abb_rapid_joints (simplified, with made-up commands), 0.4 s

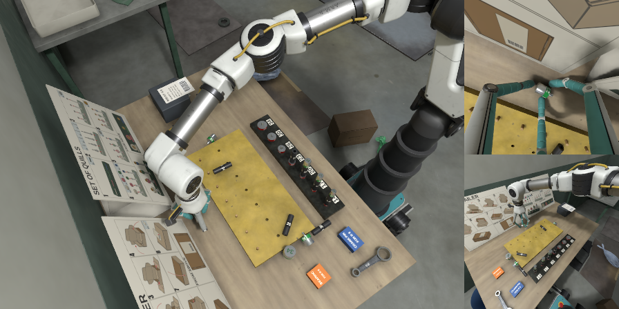R joints 78 23 -99 39 -87 72 -65, 699 -207 14, 0 -1 -100, -15 -99 1, 35, tips 0 -24 200, 21 12 199, -21 12 199. Torso joints 432. Base. Camera 765 130 946, -25 -43 -87, -82 57 -4
MoveAbsJ [77.8,23.5,-98.9,38.8,-87.1,72.1,-65.4], v10, fine, tool0;
g_MoveTo 35.3;
Set_thumb [0.0,-23.7,199.6];
Set_index [20.9,12.1,199.4];
Set_middle [-21.0,12.1,199.5];
Set_torso [432.0];
Set_base [0.0,0.0,0.0];

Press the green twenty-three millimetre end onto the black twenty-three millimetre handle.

MoveAbsJ [77.8,23.5,-98.9,38.9,-87.1,72.1,-65.4], v10, fine, tool0;
g_MoveTo 21.3;
Set_thumb [0.0,-15.0,199.6];
Set_index [14.4,8.8,199.4];
Set_middle [-14.7,8.3,199.5];
